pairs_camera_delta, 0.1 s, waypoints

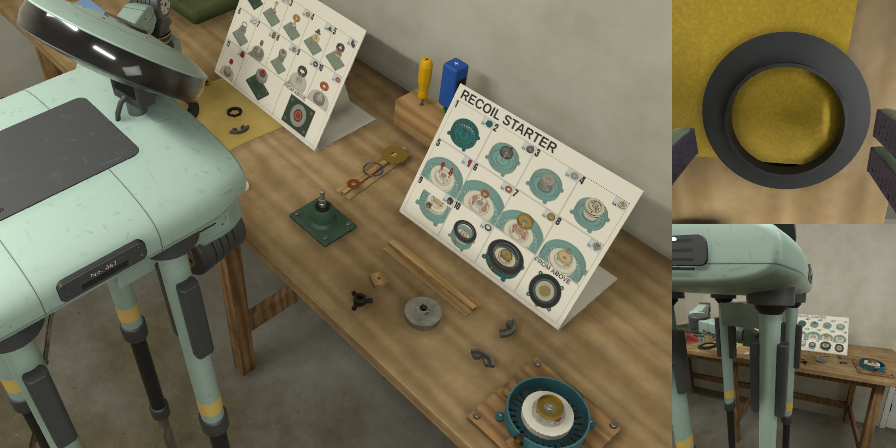R -404 -313 1862, 0 71 71, -76 46 -46, 112. Base. Camera 1163, 0 -70 -71

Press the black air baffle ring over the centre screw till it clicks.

position x=+1 y=+1 z=+2 rotation rx=+0.3 ry=-0.3 rz=-0.1 | base forward=+0 left=+0 turn_left=+0.0
